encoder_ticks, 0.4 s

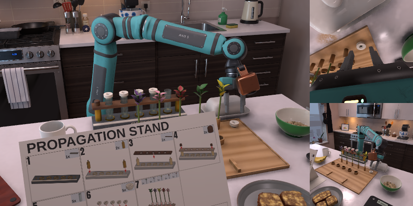R joints -57 5 93 -22 73 70, 501 529 69, 38 -6 -92, 15 99 -1, 46. Camera 1488 78 582, -90 14 -42, 15 99 -1
1401,2105,3111,1801,2879,2847,46

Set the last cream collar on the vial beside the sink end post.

1404,2104,3116,1800,2872,2847,46
